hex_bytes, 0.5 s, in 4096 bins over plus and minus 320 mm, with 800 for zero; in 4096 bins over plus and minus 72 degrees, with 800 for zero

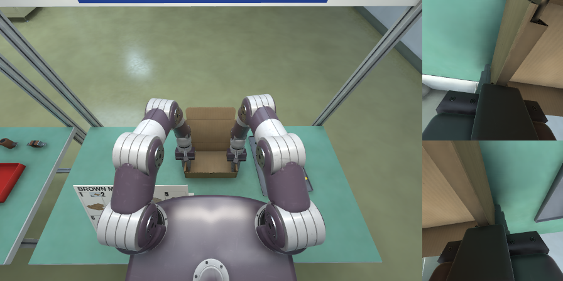R 127 857 355, 0 92 -39, 100 0 0, 13. L -128 857 362, 1 92 -40, 100 -1 0, 13. Base. Head 0 58. Camera 888, 0 85 53, 100 0 0

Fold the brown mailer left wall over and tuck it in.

8058048037FF7F9801B287F78057FF8047FD800BD2800802801800800
